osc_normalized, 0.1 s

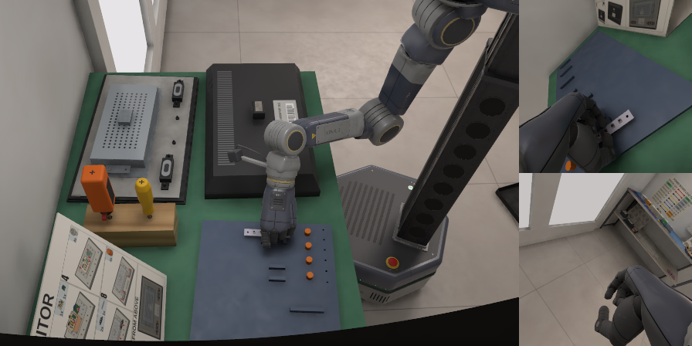R 532 -634 78, 0 0 -100, 73 -69 0, 4, tips 18 33 106, 18 61 108, 7 43 74, -10 40 66, -22 39 60. L 288 579 14, 0 0 -100, 30 -96 0, 4, tips 18 -32 107, 18 -59 109, 6 -43 68, -10 -40 61, -21 -40 55. Base. Camera 146 1099 935, 19 -58 -79, -93 -37 4

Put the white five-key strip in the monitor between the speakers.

[0.000, 0.000, 0.000, 0.000, 0.000, 0.000, 0.91, 0.000, 0.000, 0.000, 0.000, 0.000, 0.000, 0.000, 0.000, 0.000, 0.000, 0.000, 0.000, 0.000, 0.000, 0.000, 0.003, -0.001, 0.042, 0.000, 0.000, 0.000, 1.00, 0.000, 0.000, 0.000, 0.000, 0.000, 0.000, 0.000, 0.000, 0.000, 0.000, 0.000, 0.000, 0.000, 0.000, 0.000, 0.000, 0.000, 0.000]
